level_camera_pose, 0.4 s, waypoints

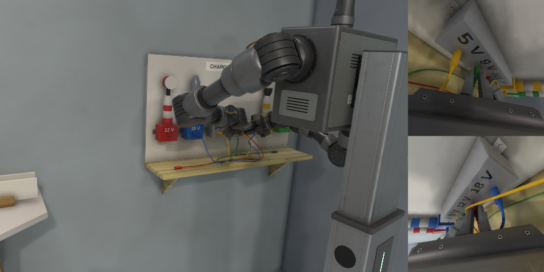R 208 318 1584, -79 45 42, 60 71 36, 11. L 148 318 1543, -3 47 88, 59 -71 39, 11. Base. Camera 446, 1 22 98, 100 -6 0
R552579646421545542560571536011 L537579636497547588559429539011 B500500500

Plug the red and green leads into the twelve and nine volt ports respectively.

R552579645422546542561571536029 L537579635497547588559429539025
